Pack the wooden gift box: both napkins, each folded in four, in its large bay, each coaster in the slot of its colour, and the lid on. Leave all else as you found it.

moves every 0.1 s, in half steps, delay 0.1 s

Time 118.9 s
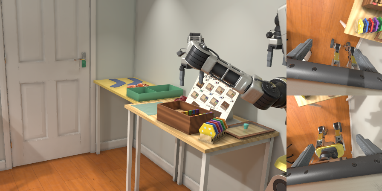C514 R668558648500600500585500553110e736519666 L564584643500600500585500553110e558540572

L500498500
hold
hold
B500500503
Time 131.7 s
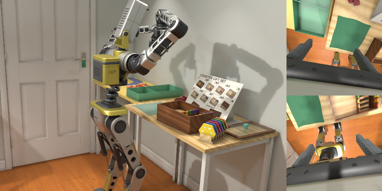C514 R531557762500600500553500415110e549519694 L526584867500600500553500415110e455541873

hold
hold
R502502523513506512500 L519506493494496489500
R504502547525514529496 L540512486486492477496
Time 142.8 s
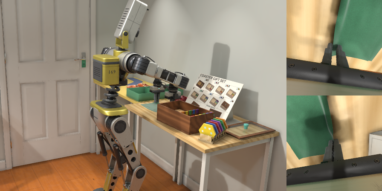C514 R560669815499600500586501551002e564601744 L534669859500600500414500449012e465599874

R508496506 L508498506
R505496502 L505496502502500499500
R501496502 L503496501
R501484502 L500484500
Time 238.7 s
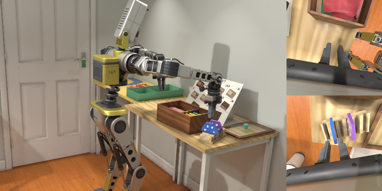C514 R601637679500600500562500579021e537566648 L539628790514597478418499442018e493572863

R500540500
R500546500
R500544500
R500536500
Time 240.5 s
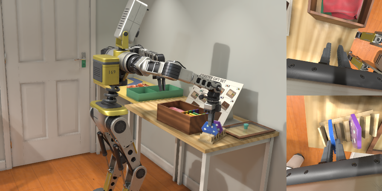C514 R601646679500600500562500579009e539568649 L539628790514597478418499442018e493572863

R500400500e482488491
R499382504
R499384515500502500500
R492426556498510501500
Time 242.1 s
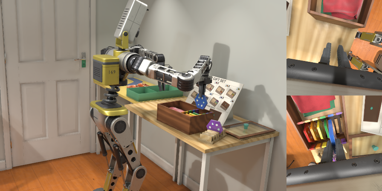C514 R595621730500600500581500558009e561586669 L539628790514597478418499442018e493572863

R500522500
R502548499
R502570499
R500580500
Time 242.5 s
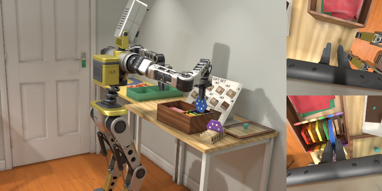C514 R595630730500600500581500558009e559588668 L539628790514597478418499442018e493572863

R499576498
R500564500
R500552500
R498544501
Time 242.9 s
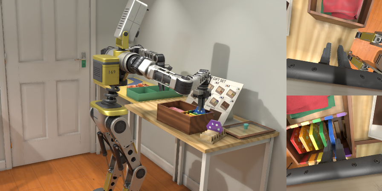C514 R595643729500600500581500558009e558591667 L539628790514597478418499442018e493572863

R500534500
R500526500
R500514500
hold
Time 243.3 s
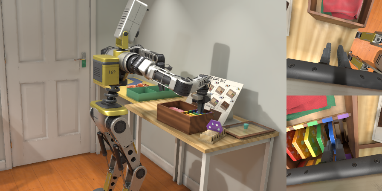C514 R595650730500600500581500558009e558593668 L539628790514597478418499442018e493572863

hold
hold
R500498500500500500508
hold
R500500500500500500510
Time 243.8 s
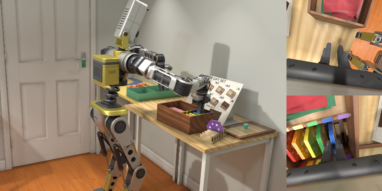C514 R595650729500600500581500558009e557593668 L539628790514597478418499442018e493572863

R500500500500500500505
hold
hold
R500482500
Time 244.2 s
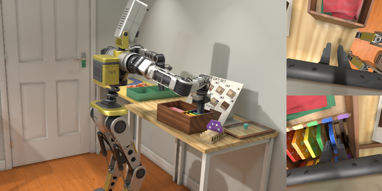C514 R595650730500600500581500558015e557593668 L539628790514597478418499442018e493572863

R500450500
R507436485500498500500
R516446456500492500500
R529468426500484500504
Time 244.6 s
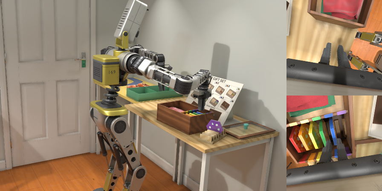C514 R596641727500600500580500559015e558590667 L539628790514597478418499442018e493572863

R538486402500478500500
R543494387500476500500
R546496382500476500500
R542496394500478500500
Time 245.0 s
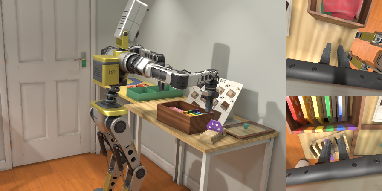C514 R604637706500600500570500571019e551582658 L539628790514597478418499442018e493572863

R531498419498482501500
R519500451498488501503
R507500478
R502500495499500498500
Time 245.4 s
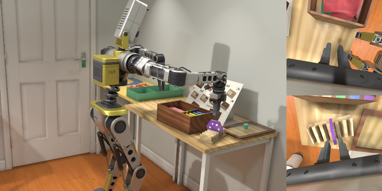C514 R610637691499600500562500579022e548578655 L539628790514597478418499442018e493572863

hold
hold
hold
hold
R495510504500498500500
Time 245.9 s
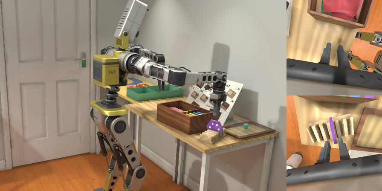C514 R610637691500600500562500578022e548578655 L539628790514597478418499442018e493572863

R490524508500496500500
R485538512500496500500
R485544512500496500500
R491544505
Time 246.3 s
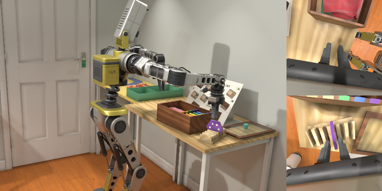C514 R607644693500600500560500580022e547578654 L539628790514597478418499442018e493572863

R497540503
R500524500
R500508500
hold
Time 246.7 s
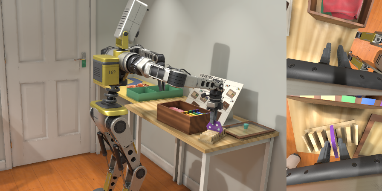C514 R607649693500600500559500580022e548580655 L539628790514597478418499442018e493572863

R500500500500500500494
hold
hold
hold
R500500500500500500485
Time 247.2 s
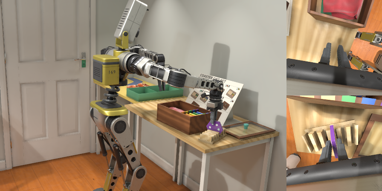C514 R607650693500600500559500580016e548580655 L539628790514597478418499442018e493572863

hold
hold
hold
R500486500
R500468500
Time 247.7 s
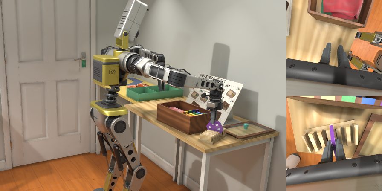C514 R607649693500600500559500580009e548579655 L539628790514597478418499442018e493572863

R500440500
R500418500
R500396500
R499390504
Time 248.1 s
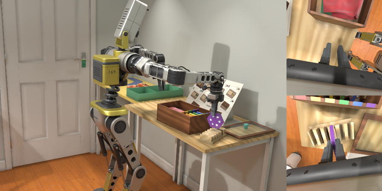C514 R607632693500600500559500580009e547576654 L539628790514597478418499442018e493572863

R493414534502508499500
R488450568502514499500
R484482594503522497500e536526532
R482500612505526496500e542530542
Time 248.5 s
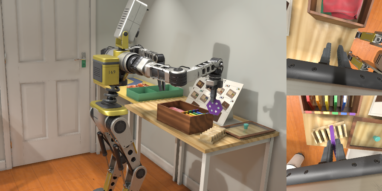C514 R605620703501600501565499576009e549578656 L539628790514597478418499442018e493572863

R479506622505526496500e545536550
R479508617505526496500
R484506593503522497500
R486504564504516499500
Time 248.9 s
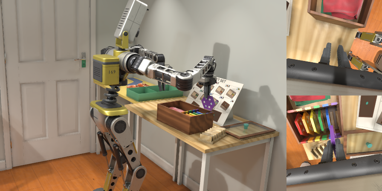C514 R601621729505600503579494561009e560587669 L539628790514597478418499442018e493572863

R492502532
R498502511
hold
hold
R500522500
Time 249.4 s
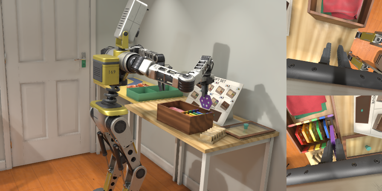C514 R600621733505600504581493558009e562588672 L539628790514597478418499442018e493572863

R502546499
R502570499
R500580500
R500576500
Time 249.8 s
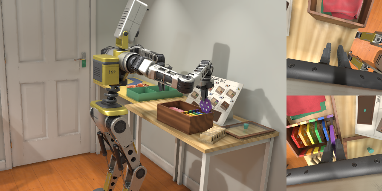C514 R600630733505600504581493558009e561590671 L539628790514597478418499442018e493572863

R502568495497502499500
R502556495
R502546495
R502536495
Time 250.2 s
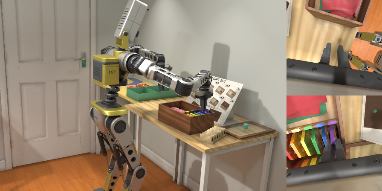C514 R600644734505600505581493558009e559594670 L539628790514597478418499442018e493572863

R502526495
R502516495
hold
hold
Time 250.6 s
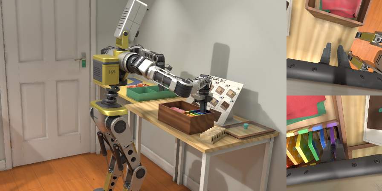C514 R600650734505600505582493556009e559595670 L539628790514597478418499442018e493572863

hold
R500500500500500500500
hold
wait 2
R500498500500500500508
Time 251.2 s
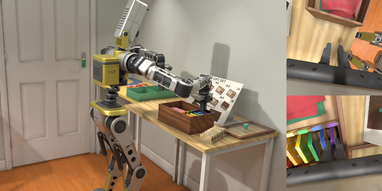C514 R600650734505600505582493556009e559595670 L539628790514597478418499442018e493572863

R501500497500498500500
R501502496497496499510
R500502494497496499505
hold
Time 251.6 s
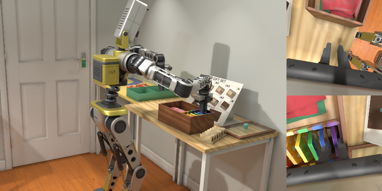C514 R600650733505600504582493557018e558595670 L539628790514597478418499442018e493572863

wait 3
R500498500
R497474499
R497442499500502500504
R509438497502516499500
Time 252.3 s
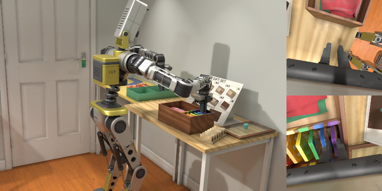C514 R600648733505600504581493558015e558595670 L539628790514597478418499442018e493572863

R525456491506536498509
R538480489508556499500
R551494489510570499504
R556502489512578498500
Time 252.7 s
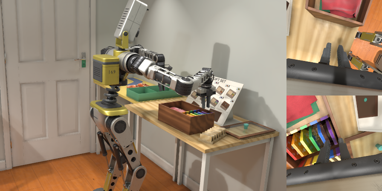C514 R604638731507600506593491536024e559592669 L539628790514597478418499442018e493572863

R557504487512580498505
R556506485512580498500
R557504487511578496505
R557504487511578496500
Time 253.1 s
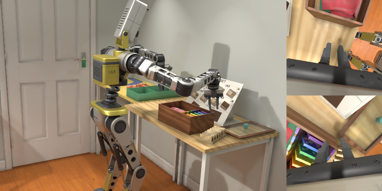C514 R618639728514599509595489471038e561595673 L539628790514597478418499442018e493572863

R557504487512580498505
R558504484512580498500
R556504485511578496505
R555504483511578496500
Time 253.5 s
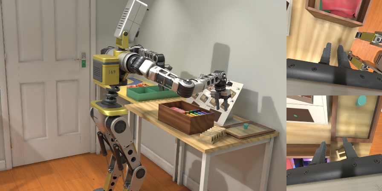C514 R628640726519598507568492427043e562597676 L539628790514597478418499442018e493572863

R555504483512578498500
R546504486510568499500
R535502490506552498500e513496525
R521500495504530499500
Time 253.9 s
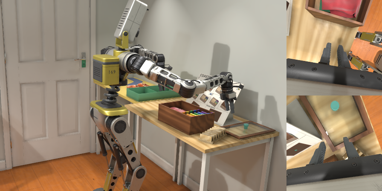C514 R640641722524597503515499401048e566598685 L539628790514597478418499442018e493572863

R508500497502512499503
hold
R500500500
hold
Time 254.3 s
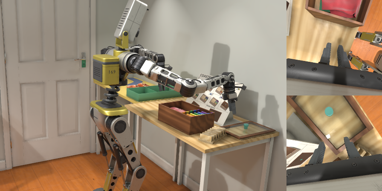C514 R642641722524597502506500400051e567598685 L539628790514597478418499442018e493572863

hold
hold
L499494498496510499500
L499486496490524497500
L499478496483540495500
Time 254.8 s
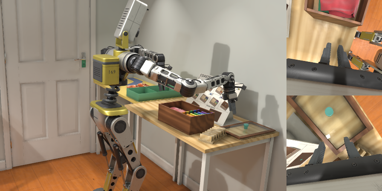C514 R642641722524597502506500400051e567598686 L539627789513596474414498449018e492572864

L498470494478552493500
L497466492476558491500
L495466493477558493500
L496472495481546494500
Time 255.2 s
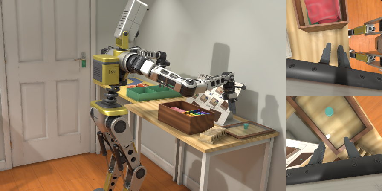C514 R642641722524597502506500400051e567598686 L538620788503589455401497488018e489577866

L497482497486532496500
L499492498493516498500
L500498500
L500500500
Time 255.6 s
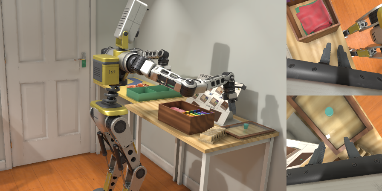C514 R642641722524597502506500400051e567598686 L538617788498586449400499503018e489579866

L500500500500500500500
hold
R502502499499500498500 L500500500
R517512500499500492500
R537524502500500483500
R559540505502500474500
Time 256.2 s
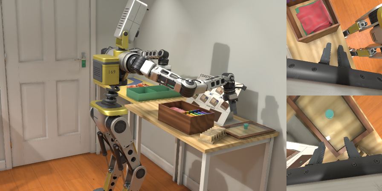C514 R645643722528596501506500400051e567598686 L538617788498586449400499503018e489579866

R576552505503500465500
R580556506503500461500
R576554505502500463500
R556550504502500474500
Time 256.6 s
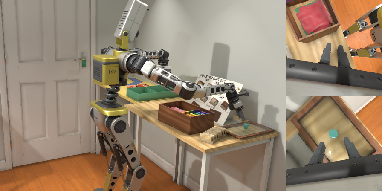C514 R662655723553585503506500400051e567604693 L538617788498586449400499503018e489579866

R533546503501498485500
R518542502
R509536501
R504520501
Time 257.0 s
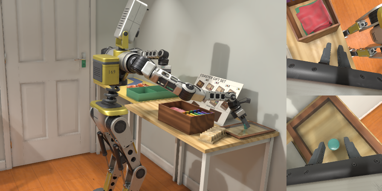C514 R667664723558581504507500400051e567606700 L538617788498586449400499503018e489579866

hold
hold
R500500500500502500477
hold
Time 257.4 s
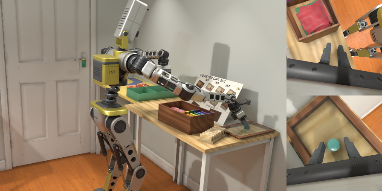C514 R667665723558581504506500400042e567607700 L538617788498586449400499503018e489579866

hold
R500500500500500500497
R500500500500500500490
R500500500500500500490
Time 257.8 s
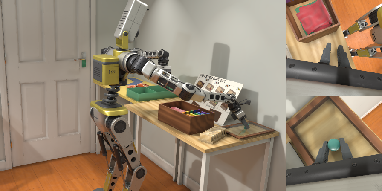C514 R667665723558581504506500400029e567607700 L538617788498586449400499503018e489579866

R500500500500500500490
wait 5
R500486500
R501468497
R506434492
R507406489
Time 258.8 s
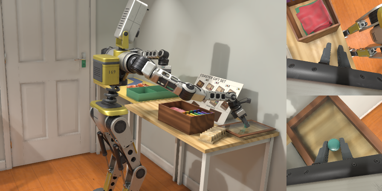C514 R668659723558581503506500400029e568605698 L538617788498586449400499503018e489579866

R509390484
R510388482
R500394477e505458466
R481412469
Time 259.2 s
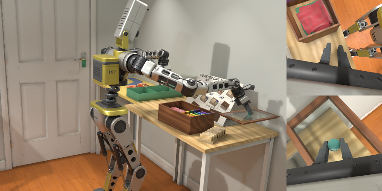C514 R669638719558581504506500400029e569599694 L538617788498586449400499503018e489579866

R446450453
R414482443
R395498437
R390500441500496500500
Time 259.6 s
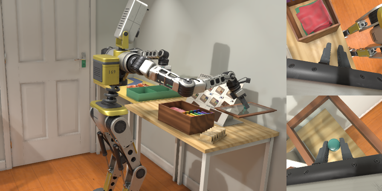C514 R656629709559581504506500400029e563595676 L538617788498586449400499503018e489579866

R393500465500484500500
R398500493499472503500
R401500526499456503500
R403500551501442502500
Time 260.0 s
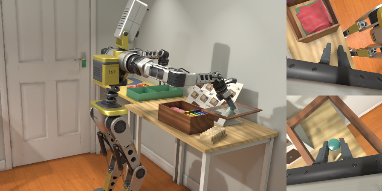C514 R634629704558581512521499402029e547579654 L538617788498586449400499503018e489579866

R403500563501434502500
R404500565501434502500e474448492
R406500565500434500500e478472493
R407498566502432499500e483484493
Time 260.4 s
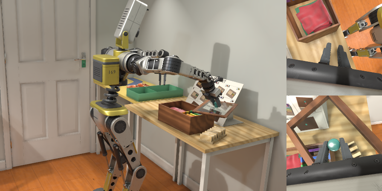C514 R614629717545582537563500423029e540562650 L538617788498586449400499503018e489579866

R407498566502432499500e490490497
R406500565500434500500
R405500563500434500500
R403500563500432500500
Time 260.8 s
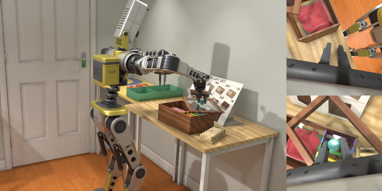C514 R591629732518582555595500468029e537561649 L538617788498586449400499503018e489579866

R407500562502434499500
R416502557502440499500
R445510536500462500500
R476520515500486500500
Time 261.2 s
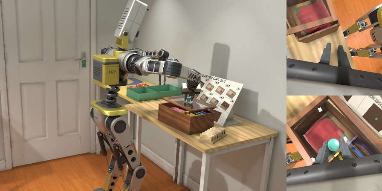C514 R575630742496581558600500507029e541567650 L538617788498586449400499503018e489579866

R495516504
R500506500501500502500
hold
hold
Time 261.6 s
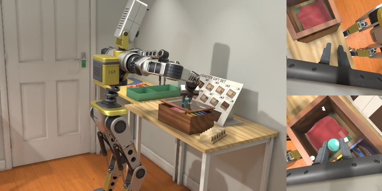C514 R574633743494581558599500510029e542570651 L538617788498586449400499503018e489579866

R499500498
R499500496498500501500
R497502492495500504500
R499504490493500505500
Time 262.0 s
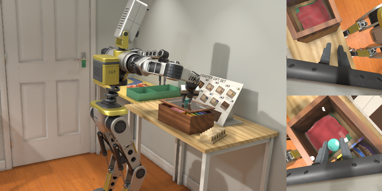C514 R574633743493582557599501510029e542570651 L538617788498586449400499503018e489579866

R499506490492500503500
R497508492
R497510497498500501500
R500510500
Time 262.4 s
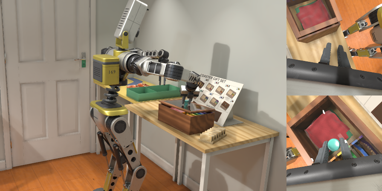C514 R573635741492584553599503510029e543570651 L538617788498586449400499503018e489579866

R502504506
R501500510
R503498514
R503498516
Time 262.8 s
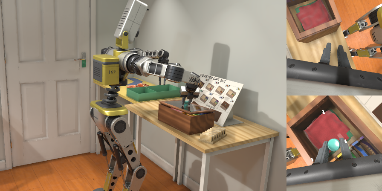C514 R573636742492584553599504510029e544572652 L538617788498586449400499503018e489579866

R505500513502500499500
R503502508
R500504506506502498500
R499508504508502497500
